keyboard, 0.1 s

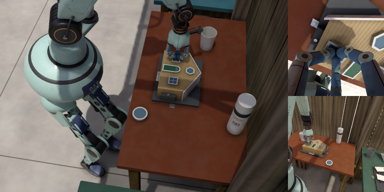R 143 1072 955, 0 100 1, -17 1 -99, 4, tips 0 -11 145, 9 5 144, -8 5 144. Base. Camera 1968, 0 82 57, 100 0 0

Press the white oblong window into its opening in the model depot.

> f4 z6
